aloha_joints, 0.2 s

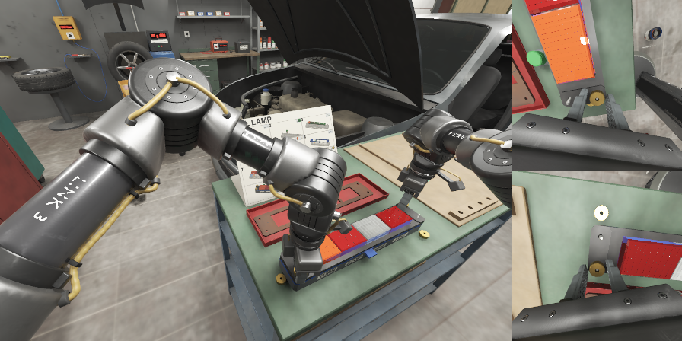R joints 101 17 -145 36 -64 47 64, 689 -403 64, 0 0 -100, -78 63 0, 34. L joints 111 -11 -112 100 -61 16 -62, 421 -59 66, 0 0 -100, -99 -12 0, 34. Torso joints 764. Base. Camera 137 10 556, 80 10 -59, 12 -99 0
[1.933, -0.188, -1.956, 1.742, -1.062, 0.277, -1.091, 0.31, 1.759, 0.295, -2.522, 0.622, -1.114, 0.817, 1.120, 0.31, 0.764, 0.000, 0.000, 0.000]

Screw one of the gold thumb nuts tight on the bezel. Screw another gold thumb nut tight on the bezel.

[1.884, -0.174, -1.893, 1.733, -1.147, 0.244, -0.543, 0.31, 1.767, 0.299, -2.535, 0.645, -1.093, 0.818, 0.572, 0.31, 0.764, 0.000, 0.000, 0.000]
